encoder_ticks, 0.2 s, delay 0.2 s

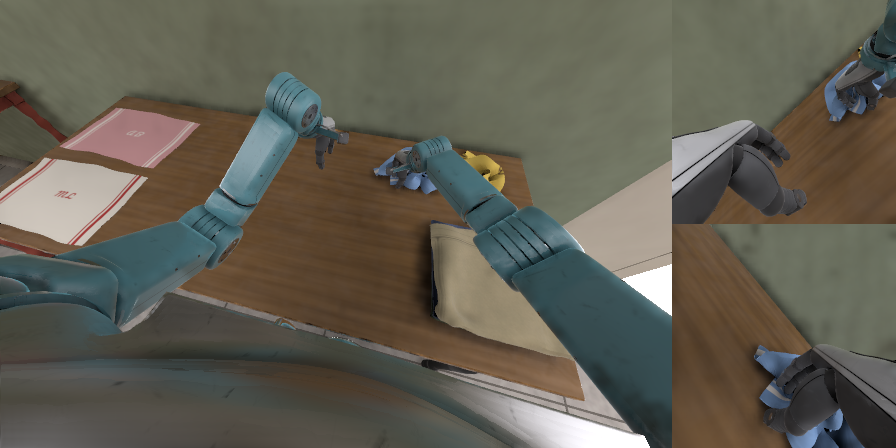R joints 66 -4 -53 31 31 -44 18, 673 -43 822, 1 0 -100, 96 26 1, 34, tips 15 23 125, 21 71 126, 4 71 125. L joints 44 13 -24 103 11 -97 27, 563 164 963, 0 0 -100, -100 -2 0, 45, tips 15 -17 124, 21 -77 125, 4 -77 125. Torso joints 323. Base. Head 15 58. Camera 129 18 1364, 51 14 -85, 26 -97 0
2795,2003,1442,2395,2405,1547,2256,34,15,23,125,21,71,126,4,71,125,2543,2195,1770,3217,2176,939,2358,45,15,-17,124,21,-77,125,4,-77,125,323,0,0,2048,2219,2709

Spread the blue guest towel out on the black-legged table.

2796,1995,1444,2374,2407,1560,2249,34,15,23,124,21,71,126,4,71,126,2543,2195,1770,3217,2176,939,2358,45,15,-16,124,21,-76,125,4,-76,125,323,0,0,2048,2218,2708
